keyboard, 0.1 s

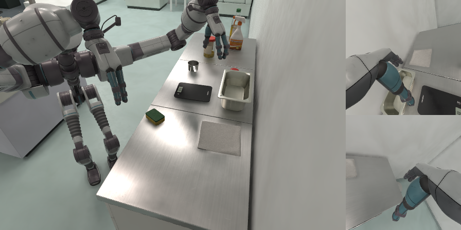R -203 437 649, 0 100 0, 47 0 -88, 119, tips 21 -14 152, 30 130 154, 6 130 155. L 204 485 1061, 0 100 0, -47 0 88, 119, tips 21 14 152, 30 -130 154, 6 -130 154. Camera 805, 0 66 75, 100 0 0

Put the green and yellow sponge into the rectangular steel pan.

-
